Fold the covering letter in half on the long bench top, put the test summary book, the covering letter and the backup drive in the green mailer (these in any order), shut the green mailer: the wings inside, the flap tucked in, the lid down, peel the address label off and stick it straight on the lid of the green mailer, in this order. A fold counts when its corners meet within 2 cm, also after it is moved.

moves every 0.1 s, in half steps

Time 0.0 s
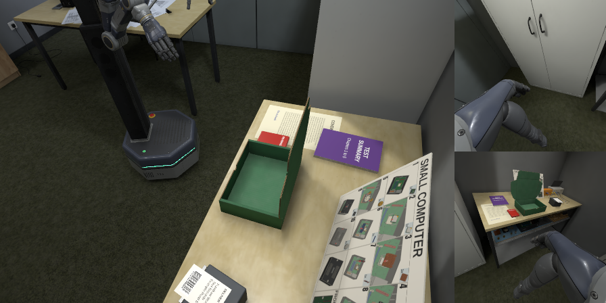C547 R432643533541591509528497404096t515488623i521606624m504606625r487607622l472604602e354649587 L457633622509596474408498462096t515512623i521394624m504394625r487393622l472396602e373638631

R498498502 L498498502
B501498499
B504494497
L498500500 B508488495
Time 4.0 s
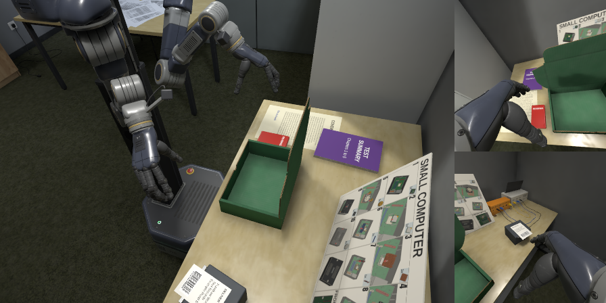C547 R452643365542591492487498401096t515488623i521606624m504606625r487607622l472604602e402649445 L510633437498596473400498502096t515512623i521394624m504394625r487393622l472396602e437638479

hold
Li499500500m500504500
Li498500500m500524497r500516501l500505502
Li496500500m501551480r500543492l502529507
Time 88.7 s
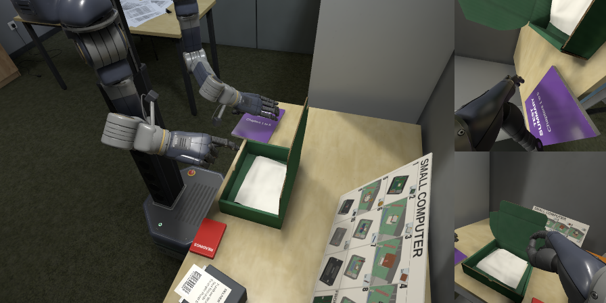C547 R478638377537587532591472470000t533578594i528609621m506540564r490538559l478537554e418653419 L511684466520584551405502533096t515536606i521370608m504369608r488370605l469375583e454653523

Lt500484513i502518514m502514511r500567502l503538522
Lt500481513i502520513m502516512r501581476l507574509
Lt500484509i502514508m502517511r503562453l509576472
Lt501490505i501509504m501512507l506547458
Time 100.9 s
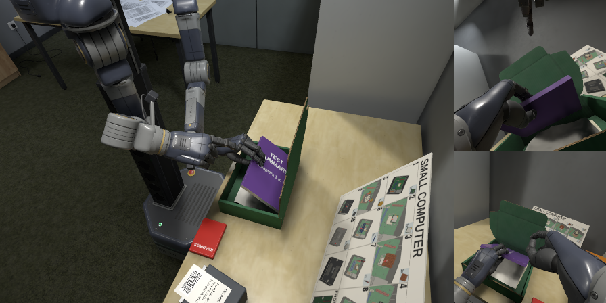C547 R478638377537587532591472470000t533578594i528609621m506540564r490538559l478537554e418653419 L508673395578547460454588514006t515460623i523440626m506439625r490457556l478458551e459650495

L498534502500500502500
L498520502503500510500
L496510502506500516500
L496504504506500517500
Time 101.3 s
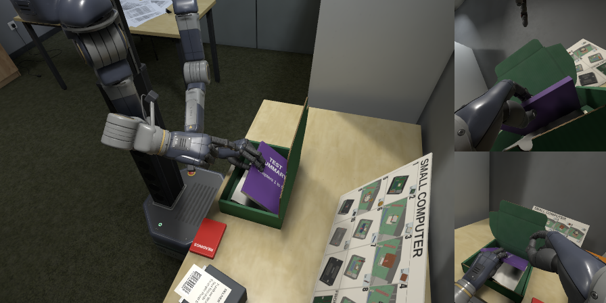C547 R478638377537587532591472470000t533578594i528609621m506540564r490538559l478537554e418653419 L508677395574555461447583517006t515461623i523440626m506439625r490457556l478458551e458650495

L498504504506500519500
L498508504509500527500
L498514504511500533500t505475489i498517493
L498516504511500533500t505473488i498515493
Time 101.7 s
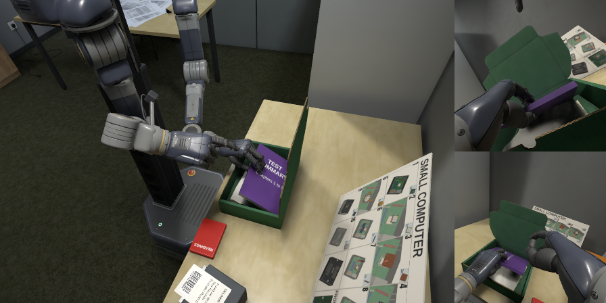C547 R478638377537587532591472470000t533578594i528609621m506540564r490538559l478537554e418653419 L507680395563569465433571521006t514463624i523442625m506441624r490457556l478458551e458650497

L498516504509500531500t504478492i499511496m499509496
L494520505509502531500t501491497i499503499m500503499
L491524507511502531500t500501500i499498501m500500501
L493526507511500531500t500501499i499498500m500501500
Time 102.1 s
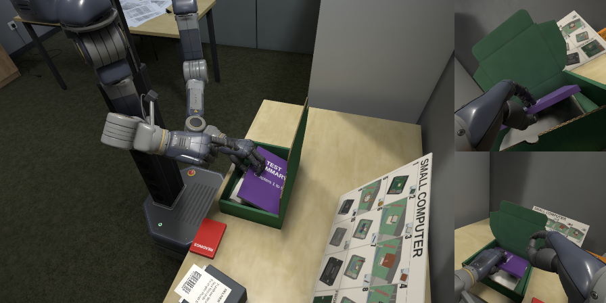C547 R478638377537587532591472470000t533578594i528609621m506540564r490538559l478537554e418653419 L505683396546584470420553527019t514471626i523439626m506435625r490457556l478458551e457651498

L498520504511500533500t500497499
L502512502509500529500t501495499i499499500m500502499
L502510502509500527500t501497499i499495500m500498500r500501501l500501501
L502510504509498525500t502504498i500486500m500488501r500503503e494496484
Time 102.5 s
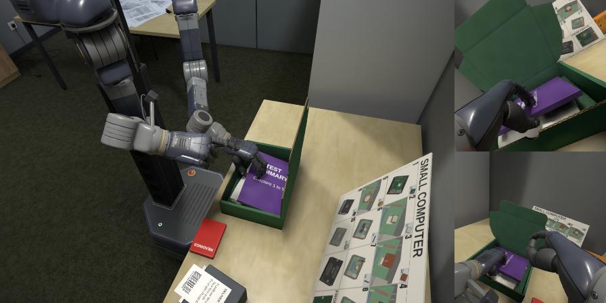C547 R478638377537587532591472470000t533578594i528609621m506540564r490538559l478537554e418653419 L504686396531592475412538529029t514479626i523436626m507432625r490457556l478458551e457650496

L504508504506498521500t502495497i501492499m500495500r500502506l501502505
L502506502506500519500t502503498i501489500m499488500r500501504l501501504
L504504502506500519500i501496500m500496500r500500503l501502504
L502504504506500517500t500513500i500489500m500489500r500500502l500501505
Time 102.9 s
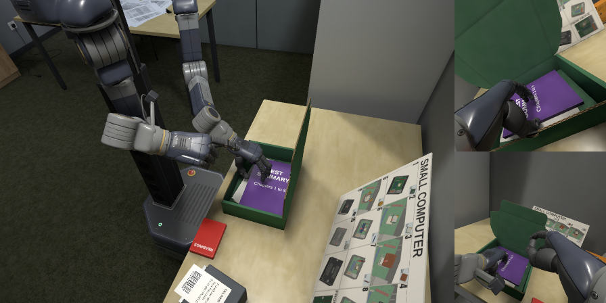C547 R478638377537587532591472470000t533578594i528609621m506540564r490538559l478537554e418653419 L505688397515597481407521530044t516481624i524423625m506420625r490460562l479461556e457649493

L502502504503500514500t499506501i500496500m500497500r500500502
L504500502503500514500t499512501i500489500m500490500r500500502
L502496502503500512500t500510500i500491500m500492500r500500502
L498486502503500508500t500509500m500494500r500500502
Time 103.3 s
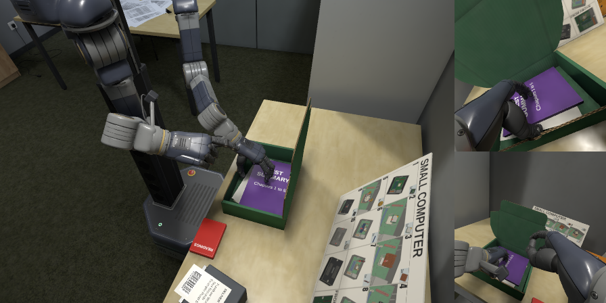C547 R478638377537587532591472470000t533578594i528609621m506540564r490538559l478537554e418653419 L505688397506598483406511531068t515493624i524411625m506410625r490460564l478461560e457648491

L494476505r500500502
L492468505
L492462505t500502500l501500500
L496450502
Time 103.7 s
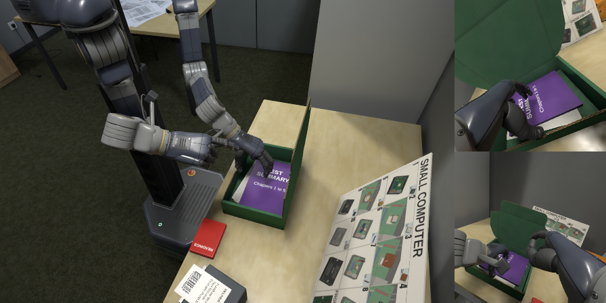C547 R478638377537587532591472470000t533578594i528609621m506540564r490538559l478537554e418653419 L504681397505599484405510531072t515497624i524410625m506409625r490460566l479461560e457648490

L498438502
L500432504
L503430510
L508428521
